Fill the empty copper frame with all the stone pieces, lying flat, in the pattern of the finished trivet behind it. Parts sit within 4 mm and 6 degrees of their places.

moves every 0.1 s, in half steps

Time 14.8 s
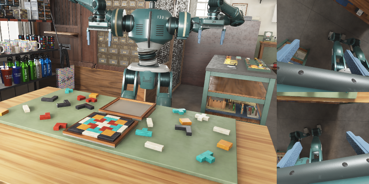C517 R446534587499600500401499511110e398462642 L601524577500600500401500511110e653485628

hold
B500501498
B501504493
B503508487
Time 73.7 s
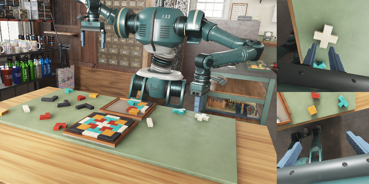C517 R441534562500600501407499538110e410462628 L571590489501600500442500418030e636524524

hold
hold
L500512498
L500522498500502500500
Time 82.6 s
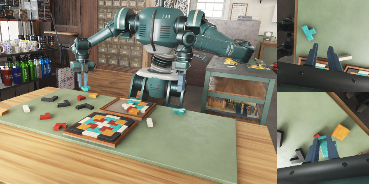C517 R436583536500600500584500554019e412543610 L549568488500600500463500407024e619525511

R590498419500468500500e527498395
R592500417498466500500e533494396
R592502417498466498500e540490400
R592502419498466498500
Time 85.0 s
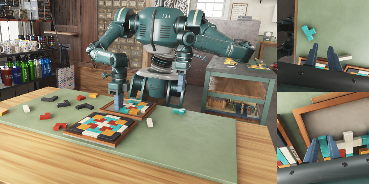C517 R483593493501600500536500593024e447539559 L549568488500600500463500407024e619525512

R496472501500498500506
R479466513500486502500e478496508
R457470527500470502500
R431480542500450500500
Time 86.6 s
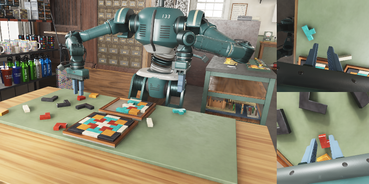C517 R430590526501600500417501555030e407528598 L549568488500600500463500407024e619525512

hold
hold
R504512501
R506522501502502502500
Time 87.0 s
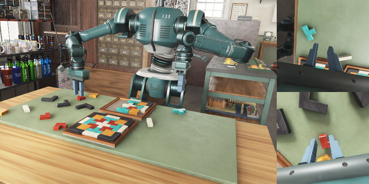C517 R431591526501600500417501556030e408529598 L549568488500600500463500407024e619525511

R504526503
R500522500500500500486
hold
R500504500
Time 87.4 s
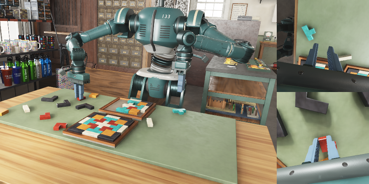C517 R431595526500600500417500556019e408530597 L549568488500600500463500407024e619525511

hold
R502498500
R502484500500500500496
R504470499500502500500
R519462495500514500500
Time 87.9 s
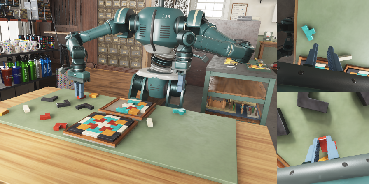C517 R432593526500600500417500556019e408529597 L549568488500600500463500407024e619525511

R543462489500530500500
R572464483502550500500
R593468478502566500500
R600480477500572500500e541530444
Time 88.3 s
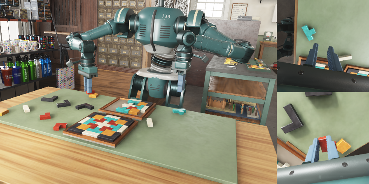C517 R446584523500600500441499581018e411531590 L549568488500600500463500407024e619525511

R600492477500572498500
R602500476500572498500
R602502476500572498500
R602506476502574498500
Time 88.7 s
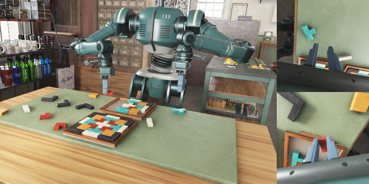C517 R467583518500600500490500599018e422538578 L549568488500600500463500407024e619525511

R598510477502572498500
R580518482500558500500
R557526488500542500500
R530520493500522500500
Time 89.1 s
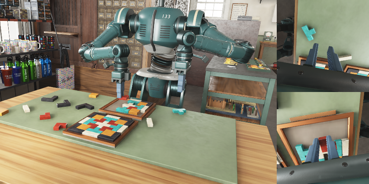C517 R484587513500600500533500594018e435543569 L549568488500600500463500407024e619525511

R511508498500508500500
hold
hold
R498504500
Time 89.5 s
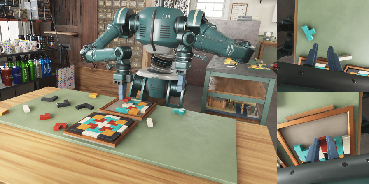C517 R486588513500600500536500593018e436544569 L549568488500600500463500407024e619525512

R500512500500502500500
R500520500
R500524500e507514507
R500520500
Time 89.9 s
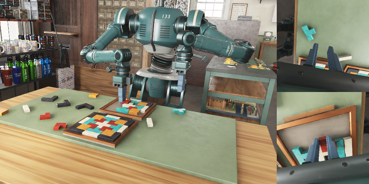C517 R486591513500600500537500593018e437545570 L549568488500600500463500407024e619525511

R500512500500500500510
R500506500500500500505
hold
hold
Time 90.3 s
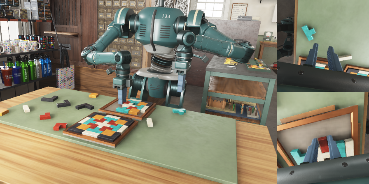C517 R486593513500600500537500593023e437546570 L549568488500600500463500407024e619525512

R500496500
R500484500
R498472502500500500526
R479468515500498500500
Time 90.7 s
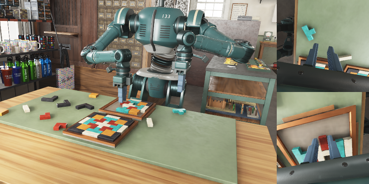C517 R486591513500600500537500593023e437545570 L549568488500600500463500407024e619525512

R456472531500496500500
R428480550500492500500
R409490563500490500500
R398496569500488500500
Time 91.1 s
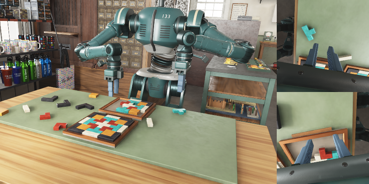C517 R472586523500600500532500595049e424542580 L549568488500600500463500407024e619525512

R398500571500488500500
R398502569500488500500
R402508568500488500500
R421516555500492500500
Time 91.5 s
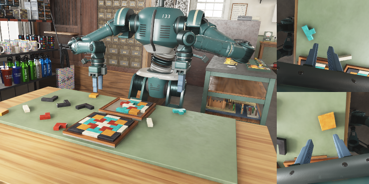C517 R450586538501600500524500597049e410536602 L549568488500600500463500407024e619525512

R442522540500494502500
R470518521
hold
hold
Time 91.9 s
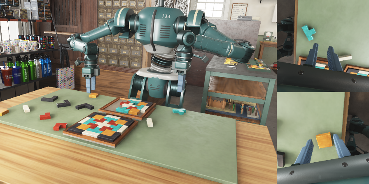C517 R443590543500600499521501598049e407533610 L549568488500600500463500407024e619525512

R500500500
R500502500
R502520500
R504536501
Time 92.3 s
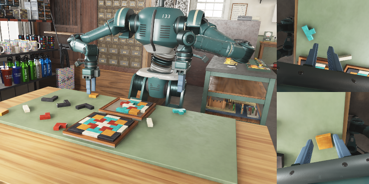C517 R443592544500600500521500598049e407534610 L549568488500600500463500407024e619525512

R502528502
hold
R500500500
R500498500500500500486
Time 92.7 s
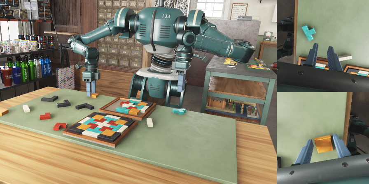C517 R443595544500600500521500598049e408535610 L549568488500600500463500407024e619525512

hold
R500500500
hold
R500498500
R500484500500500500496
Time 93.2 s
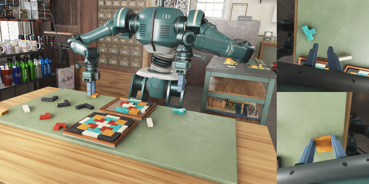C517 R443595544500600500521500598039e408535610 L549568488500600500463500407024e619525512

R505470497
R520462489500504500500
R542462479500506498500
R568464463502508498500e528528436
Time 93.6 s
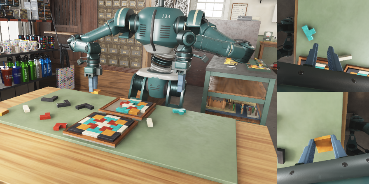C517 R446588542500600499523501597039e408535606 L549568488500600500463500407024e619525512

R588472453502508500500
R596484450500510500500
R596494450500510500500
R596502450500510500500e558514415
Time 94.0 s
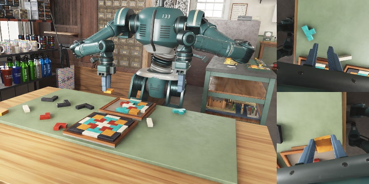C517 R467584531500600500530500595039e419542587 L549568488500600500463500407024e619525511

R594506452498510500500e555500421
R576518461498510498500
R554526471500506498500
R529520487
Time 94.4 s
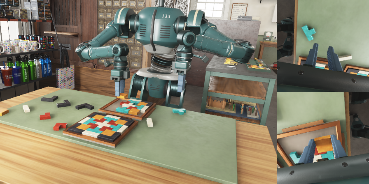C517 R483587522500600500536500593039e430543574 L549568488500600500463500407024e619525511

R509506496
hold
hold
hold
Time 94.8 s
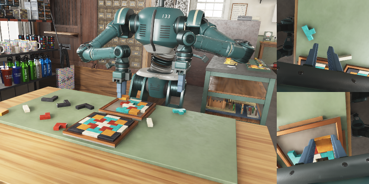C517 R484588522500600500536500593039e430543574 L549568488500600500463500407024e619525512

R498504502
R496512501
R498520500
R500524500
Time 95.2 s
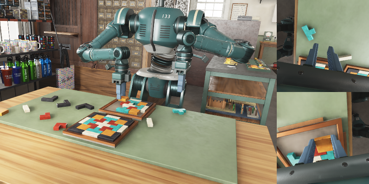C517 R484590522500600500536500593039e430544574 L549568488500600500463500407024e619525512

R502520500
R502512500500500500510
R500504498500500500505
R500502500
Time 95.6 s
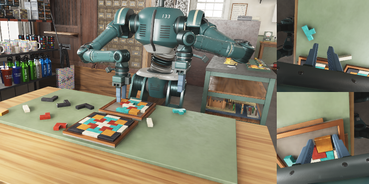C517 R484593522500600500536500593047e431545575 L549568488500600500463500407024e619525512

hold
R500498500
R500484500
R496472497500502500526
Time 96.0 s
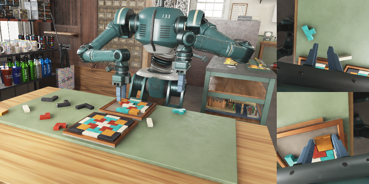C517 R484592522500600500536500593044e431545575 L549568488500600500463500407024e619525512

R477468490500506500500
R455474480500510500500
R427482464500514500500
R407490455500520500500
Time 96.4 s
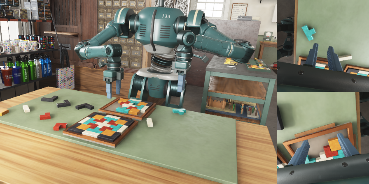C517 R472586516500600500544500590070e427541575 L549568488500600500463500407024e619525512

R399494451500522500500
R397498451500522500500
R397504451498522502500
R401508454498522502500
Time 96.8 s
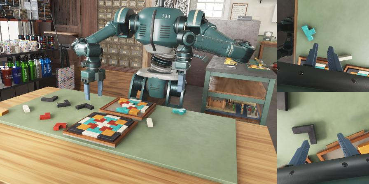C517 R450586506500600500558500581070e423536576 L549568488500600500463500407024e619525512

R420516461500518500500
R442522471500514500500
R470518486
R491508496
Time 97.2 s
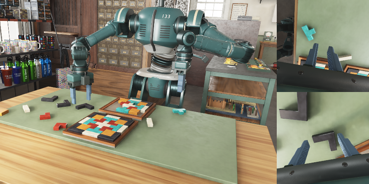C517 R440590501500600500565500576070e423535575 L549568488500600500463500407024e619525512

hold
hold
hold
hold
R502518500
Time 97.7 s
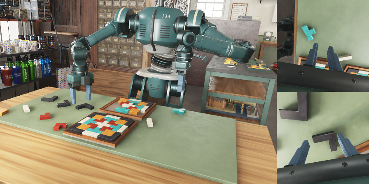C517 R440590501500600500565500576070e423535575 L549568488500600500463500407024e619525512

R502534502500500500486
R502526502
R500508502
R500500500
R500498500
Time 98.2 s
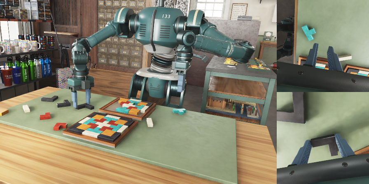C517 R440594502500600500565500576059e424536575 L549568488500600500463500407024e619525512

R500486500500500500495
R504470501
R518460511500494500500
R540460524500490500500
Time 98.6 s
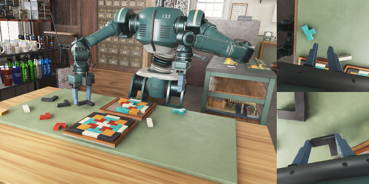C517 R441591502500600500564500576059e422535576 L549568488500600500463500407024e619525511

R566464540500484500500e493508515
R584472552500480500500
R593484557500478500500
R595496558502478500500
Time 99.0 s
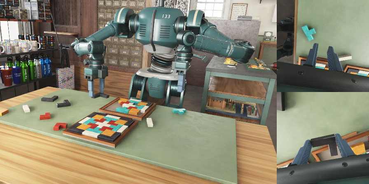C517 R458583512500600499552501585059e422537578 L549568488500600500463500407024e619525512

R595502558502478498500
R592508555500478498500
R575518546500482500500
R553526534500488500500
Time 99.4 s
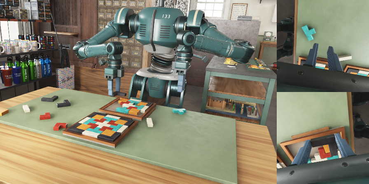C517 R475585523500600499540501592059e425541578 L549568488500600500463500407024e619525511

R527518517
R509506506500498498500
hold
hold
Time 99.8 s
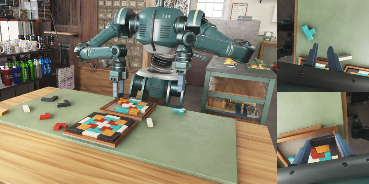C517 R480588526500600499536501593059e426543578 L549568488500600500463500407024e619525512

R502506500
R502514500
R502522500
R500524500
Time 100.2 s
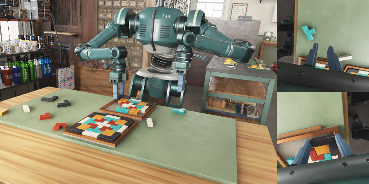C517 R481590526500600500536500593059e426544578 L549568488500600500463500407024e619525511

R502518500
R500512500500498500510
R500506498500498500505
R500502500500500500500
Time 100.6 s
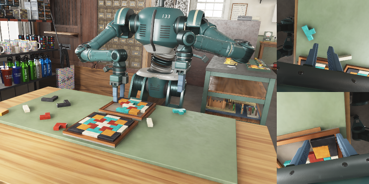C517 R481593526500600500535500594065e427545579 L549568488500600500463500407024e619525512

hold
R500496500
R500484500
R500470500
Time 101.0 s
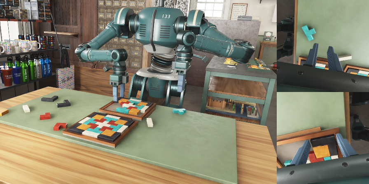C517 R481593526500600500536500593064e427544579 L549568488500600500463500407024e619525512

R500460500
R500448500
R500426500e486456477
R500410500e477428467
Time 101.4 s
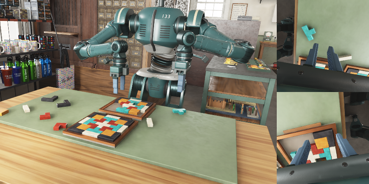C517 R481580526500600499536501593064e425539576 L549568488500600500463500407024e619525512

R500420500e479426472
R502444500e485440481
R500470500
R500490500
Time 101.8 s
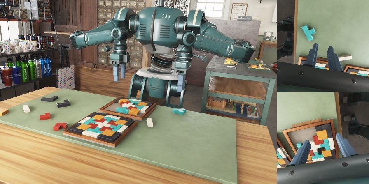C517 R481568526500600499536501593064e422526571 L549568488500600500463500407024e619525512

hold
hold
R500500500 B500500502
B498497508
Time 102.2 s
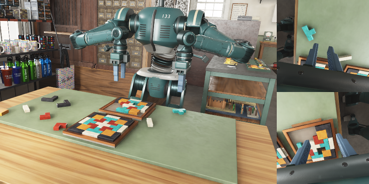C517 R481567526500600499536500593064e422526571 L549568488500600500463500407024e619525512

B497494517
B495490527
B494487536
B492483544
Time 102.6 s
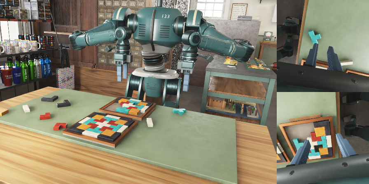C517 R484567525500600500529500596064e422526566 L555568492500600500470500405024e623525521

B491480552
B490478559
B489476565
B489474570
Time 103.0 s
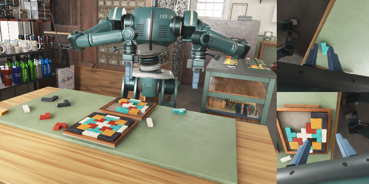C517 R492567525500600500512500599064e424526554 L567568504500600500487500401024e630525545

B488472575
B488471578
B487469581
B487469582
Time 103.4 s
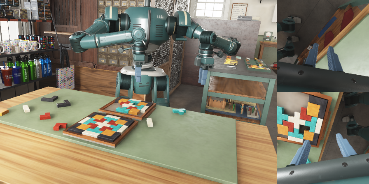C517 R504567527500600500486500599064e430526539 L582568527500600500513500401024e632525578

B487469583
B487469582
B487470580
B487471578
